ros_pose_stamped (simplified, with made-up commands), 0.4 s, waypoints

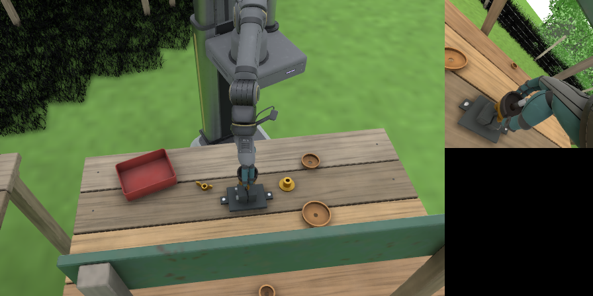R 543 -285 933, 0 0 -100, 86 -51 0, 49, tips 13 9 105, 20 70 105, 5 71 105. Camera 1015 -580 1740, -56 27 -78, 46 89 -3
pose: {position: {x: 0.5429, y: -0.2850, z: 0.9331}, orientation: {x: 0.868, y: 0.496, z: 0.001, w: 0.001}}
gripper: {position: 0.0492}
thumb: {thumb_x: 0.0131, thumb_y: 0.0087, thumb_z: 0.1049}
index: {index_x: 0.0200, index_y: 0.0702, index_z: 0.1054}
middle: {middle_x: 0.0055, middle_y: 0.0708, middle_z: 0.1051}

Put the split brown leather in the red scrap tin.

pose: {position: {x: 0.5430, y: -0.2850, z: 0.9648}, orientation: {x: 0.868, y: 0.496, z: 0.001, w: 0.001}}
gripper: {position: 0.0342}
thumb: {thumb_x: 0.0131, thumb_y: 0.0201, thumb_z: 0.1037}
index: {index_x: 0.0191, index_y: 0.0625, index_z: 0.1053}
middle: {middle_x: 0.0055, middle_y: 0.0640, middle_z: 0.1041}
